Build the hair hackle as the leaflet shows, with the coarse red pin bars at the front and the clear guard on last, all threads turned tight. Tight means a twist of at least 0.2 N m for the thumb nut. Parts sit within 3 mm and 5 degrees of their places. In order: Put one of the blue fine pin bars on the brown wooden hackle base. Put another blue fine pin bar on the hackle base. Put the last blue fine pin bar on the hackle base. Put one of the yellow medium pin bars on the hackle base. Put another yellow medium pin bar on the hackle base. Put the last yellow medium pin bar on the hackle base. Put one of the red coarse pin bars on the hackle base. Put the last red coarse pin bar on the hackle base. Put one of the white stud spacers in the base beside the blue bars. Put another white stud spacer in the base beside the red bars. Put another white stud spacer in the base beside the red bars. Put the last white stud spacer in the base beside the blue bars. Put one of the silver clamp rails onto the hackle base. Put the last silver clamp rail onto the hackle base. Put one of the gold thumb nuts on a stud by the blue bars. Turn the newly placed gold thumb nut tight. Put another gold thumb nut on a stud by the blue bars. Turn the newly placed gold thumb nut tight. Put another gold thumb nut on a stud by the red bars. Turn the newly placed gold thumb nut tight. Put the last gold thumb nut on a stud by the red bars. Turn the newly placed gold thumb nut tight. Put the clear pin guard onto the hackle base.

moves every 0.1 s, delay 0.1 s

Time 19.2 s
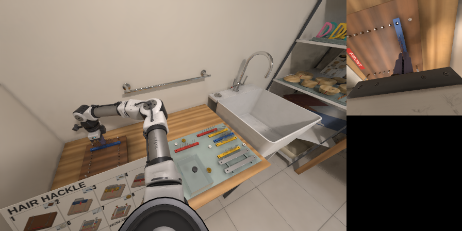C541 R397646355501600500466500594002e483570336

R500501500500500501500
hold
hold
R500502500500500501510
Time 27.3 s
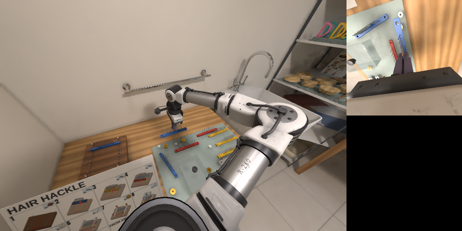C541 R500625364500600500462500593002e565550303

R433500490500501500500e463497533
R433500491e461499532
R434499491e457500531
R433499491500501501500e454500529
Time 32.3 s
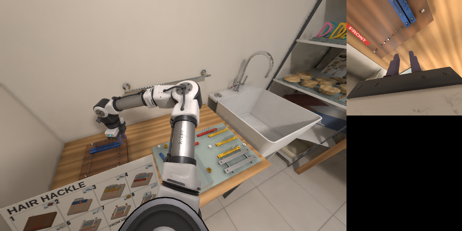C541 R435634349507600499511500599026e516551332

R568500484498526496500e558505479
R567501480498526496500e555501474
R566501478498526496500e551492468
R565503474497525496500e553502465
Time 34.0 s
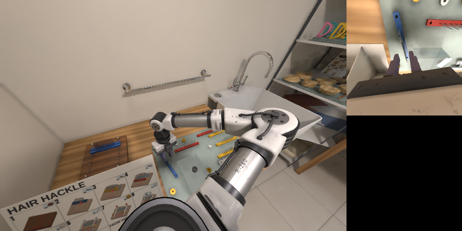C541 R495641327512598484580500560026e567556303

R499521501e498508506
R500518500
R500512500500501500474
R500506500
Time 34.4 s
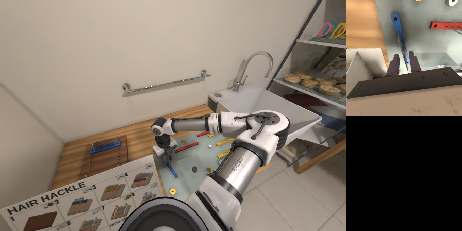C541 R495649327513598484580500560026e566560305

R500502500500500500500
hold
hold
hold
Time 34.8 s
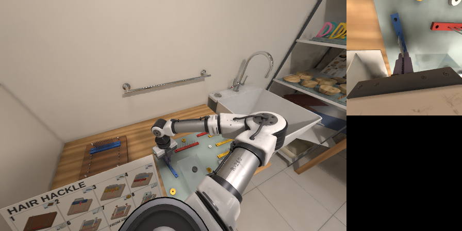C541 R495651327512598483580500560002e566561305

R500499500
R500494500
R499486500
R494473501500497500500
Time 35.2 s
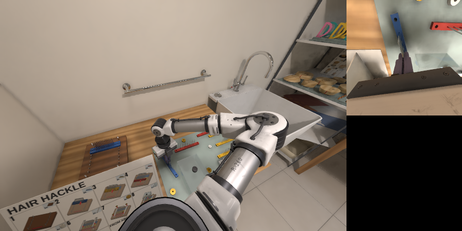C541 R495649327512598483580500560002e566560305

R486461503500494500500
R473456505500489500500e480478513
R461457507500485500500e469479523
R450465509500481500500e459485532
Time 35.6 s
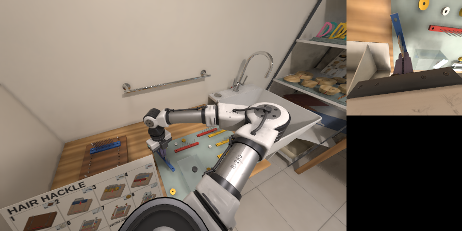C541 R488634329514598485573500568002e563554306

R444474511499478500500e451493537
R439485512499476500500e446498538
R437492512500476500500
R437497512501476500500
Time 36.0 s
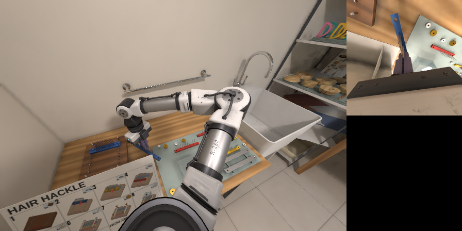C541 R465625333518598489549500587002e544550320

R437499512501475501500e440507526
R437500512500475501500e439507521
R437500512500475500500e437509517
R436501513501475500500e438509512
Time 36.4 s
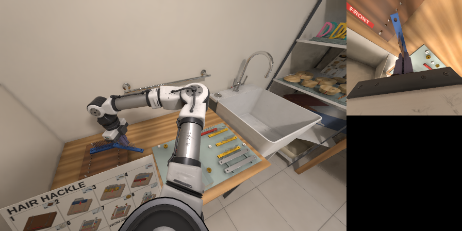C541 R440624338521598496517501599002e520552331

R436504513501475501500e439512508
R438507513501476501500e441513504
R441511512500477501500e444514500
R450515510500481501500e453515498
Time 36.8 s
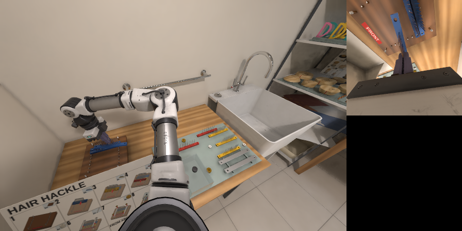C541 R415626343521598503483501599002e494557335

R462519508501485501500e465515497
R479525506501492501500e480515499
R492530503e491516501
R500526502e499514502
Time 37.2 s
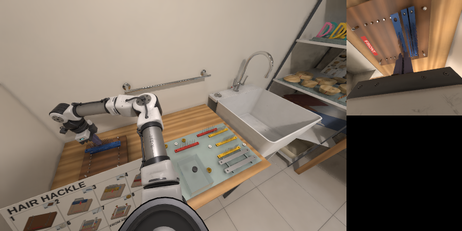C541 R401635346520598507466500594002e479563334

R501518500e500508501
R501509500
hold
R500500501500499500500
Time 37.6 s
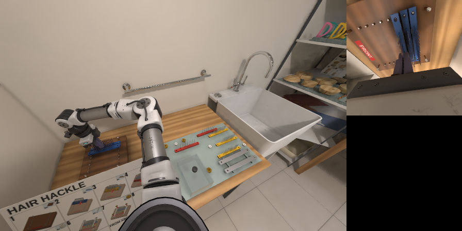C541 R401641345519598507466500594002e478567334

R500499501
R500499500500500500500
hold
R500500500
R500502500
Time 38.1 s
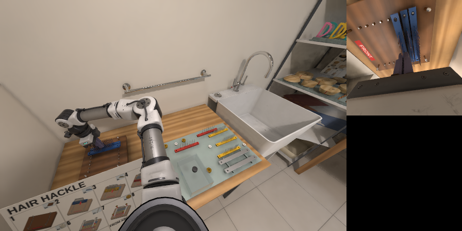C541 R401641346519598507466500594002e478567334

R500505500
R499508499
R499509500
R500509500
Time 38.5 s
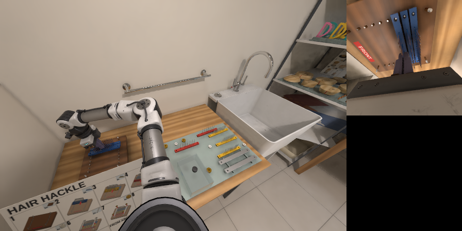C541 R401643345519598507466500594002e478568334

R500507500
R500504500
R500502500
hold
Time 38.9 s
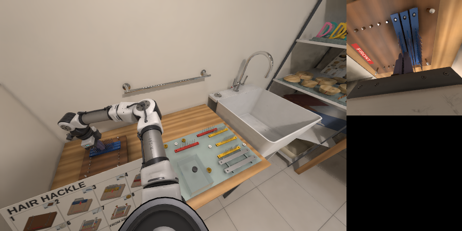C541 R401646346520598507466500594002e478570335

hold
R500501500500500500510
R500501500500500500508
hold
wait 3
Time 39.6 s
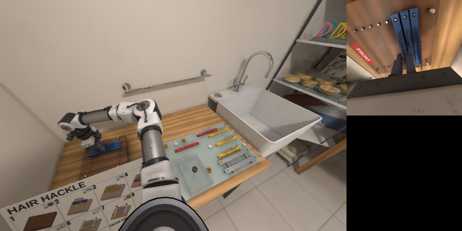C541 R401646346520598507466500594010e478570335

R500496500
R500489500
R501481500
R502473500e503484499
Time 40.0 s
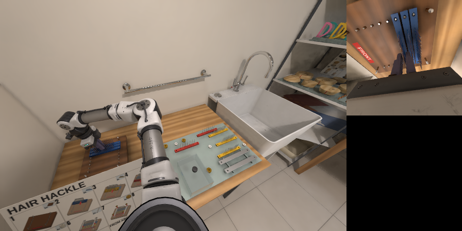C541 R401643346520598507466500594010e478569334

R510475501e512482500
R524483503500500501500
R541494505499500501516
R555497507499500502500e557492504
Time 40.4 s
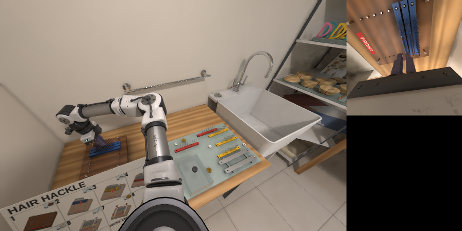C541 R407635346519598507466499594010e483563335

R563498508e566491500
R567499508499500502500e567493496
R567500508e567495491
R568500508499499502500e565496486
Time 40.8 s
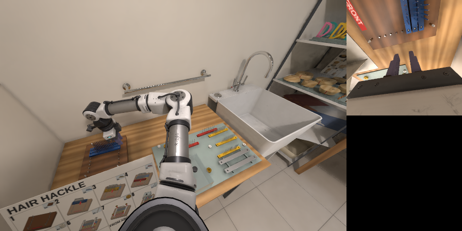C541 R432634349516599506466500594026e508561335

R568500508e565497481
R567500508499500502500e563497476
R567501508499500501500e559497472
R567500508499500501500e557498468
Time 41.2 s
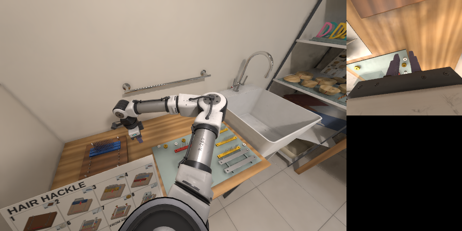C541 R459634352513599506465499594026e534559328

R567500508499499501500e553498465
R568500508499499502500e549500462
R568500508499499502500e546501459
R567500508499500502500e541503459
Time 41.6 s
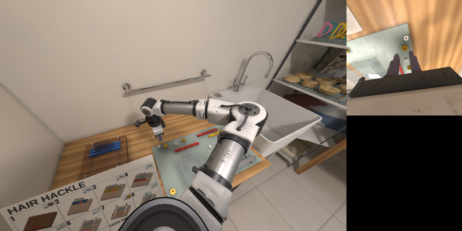C541 R486634355510599504464500593026e556558314

R567500508499500501500e536502459
R567500508499500501500e531502460
R567500508499500502500e527503461
R567500508e523505464
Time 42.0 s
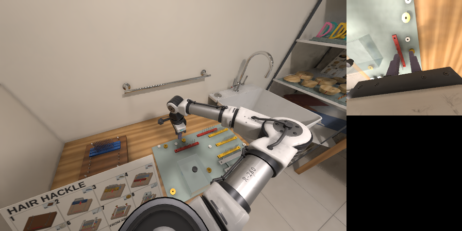C541 R513634359508600503463500593026e572559298

R568500508500499502500e519506467
R567500508e516506470
R567500508499500501500e512507476
R567500508499500501500e509507481
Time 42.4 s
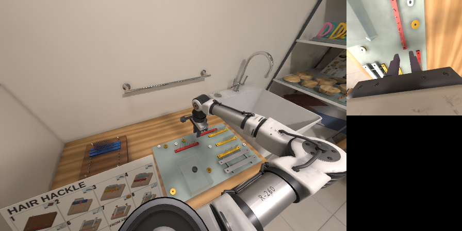C541 R540635362505600503462499593026e580562284

R567501508499500502500e507507485
R567501508500499502500e506508487
R567503508500499502500e504509493
R565505508e502510499
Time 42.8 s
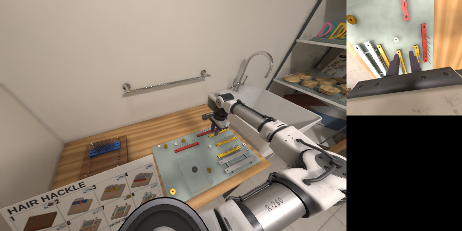C541 R567635365502600501462500592026e583565277

R559507507499500501500e500511504
R549510505e499511507
R533513504
R516514503500500500500
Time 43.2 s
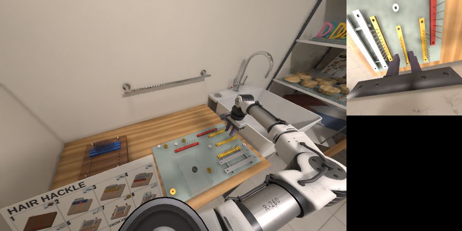C541 R590638367500600500462500592026e584569278

R504511502
hold
hold
hold
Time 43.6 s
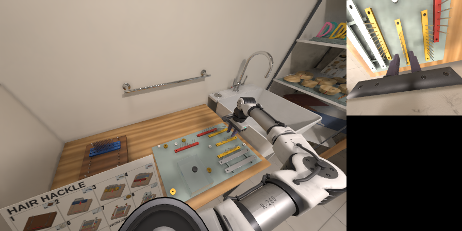C541 R592642368500600500462500592026e584572279

hold
R500506499
R500513499
R500520499
R500522500
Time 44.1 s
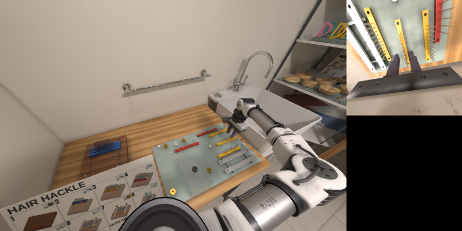C541 R592644368500600500462500592026e584573279

R500519499
R500513500500500499474e501503502
R500506500
hold
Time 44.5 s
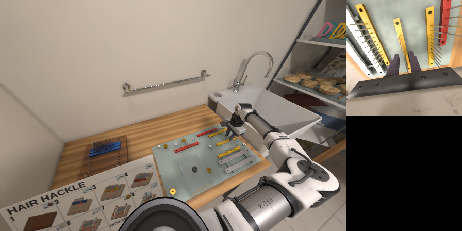C541 R592651367500600500462500592026e584577279

hold
hold
hold
R500499500
